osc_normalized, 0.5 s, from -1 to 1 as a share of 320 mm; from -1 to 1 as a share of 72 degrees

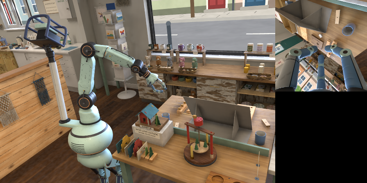R 177 -534 299, 23 -60 -77, 50 75 -44, 24, tips 0 -20 146, 18 10 146, -17 10 146. Base. Camera -1218 -1023 987, 81 41 -42, 38 -91 -14

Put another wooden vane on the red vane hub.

[0.000, 0.000, 0.000, 0.000, 0.000, 0.000, 0.67, 0.000, 0.000, 0.000, 0.000, 0.000, 0.000, 0.000, 0.000, 0.000, 0.333, -0.157, -0.094]
